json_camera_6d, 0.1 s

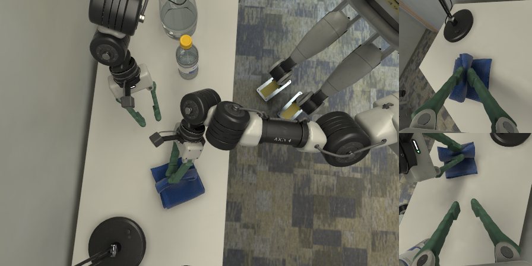R -143 -44 777, 18 59 78, -93 36 -6, 30. L -76 123 780, -32 74 59, -33 -67 67, 8. Camera 859, 1 -13 -99
{"right": {"position": [-0.143, -0.044, 0.777], "rotation": [0.319, 0.718, -0.619, -0.930, 0.363, -0.058], "gripper": 0.030}, "left": {"position": [-0.076, 0.123, 0.780], "rotation": [-0.887, -0.017, -0.462, -0.334, -0.667, 0.666], "gripper": 0.008}}

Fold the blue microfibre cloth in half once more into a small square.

{"right": {"position": [-0.143, -0.044, 0.777], "rotation": [0.319, 0.718, -0.619, -0.930, 0.364, -0.058], "gripper": 0.030}, "left": {"position": [-0.079, 0.117, 0.790], "rotation": [-0.895, -0.027, -0.446, -0.324, -0.649, 0.689], "gripper": 0.007}}
